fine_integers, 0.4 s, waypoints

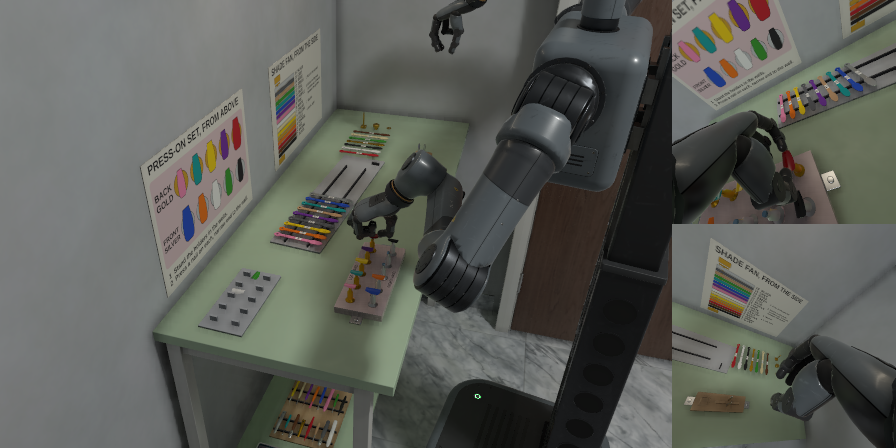R 436 -422 353, 0 0 -100, 97 -25 0, 22, tips 17 28 124, 25 66 125, 6 66 124, -13 40 66. L 414 103 60, 2 -13 -99, -94 -34 3, 13, tips 17 -25 108, 26 -65 109, 6 -44 71, -13 -41 63. Base. Camera -5 1107 790, 38 -75 -54, -89 -45 0
43585,-42242,35347,-24857,-19196,78,2159,1684,2776,12358,2522,6579,12473,560,6591,12408,-1312,4034,6627,41358,10267,6024,24845,-17492,1376,1262,1683,-2534,10821,2558,-6489,10932,560,-4403,7109,-1325,-4109,6340,0,0,0

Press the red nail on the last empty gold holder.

43664,-42345,35272,-24852,-19191,82,2186,1695,2694,12358,2528,6584,12472,560,6597,12405,-1329,4032,6637,41424,10209,5040,24835,-17465,1448,1077,1717,-2625,10758,2557,-6260,10884,560,-4403,7099,-1315,-4118,6341,4,6,-3
